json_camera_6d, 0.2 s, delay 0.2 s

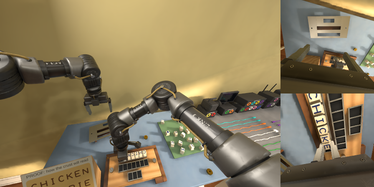R -94 370 550, 0 84 54, 19 53 -82, 21. L -240 107 568, 0 84 54, 98 -10 16, 110. Base. Camera 659, 0 -84 -54
{"right": {"position": [-0.094, 0.370, 0.550], "rotation": [0.982, -0.106, 0.159, 0.191, 0.532, -0.825], "gripper": 0.021}, "left": {"position": [-0.240, 0.107, 0.568], "rotation": [-0.189, -0.527, 0.829, 0.982, -0.101, 0.159], "gripper": 0.110}, "base": [0.000, 0.000, 0.000]}

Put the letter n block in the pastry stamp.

{"right": {"position": [-0.093, 0.367, 0.548], "rotation": [0.982, -0.106, 0.159, 0.191, 0.532, -0.825], "gripper": 0.031}, "left": {"position": [-0.240, 0.107, 0.568], "rotation": [-0.189, -0.527, 0.829, 0.982, -0.101, 0.160], "gripper": 0.110}, "base": [0.000, 0.000, 0.000]}
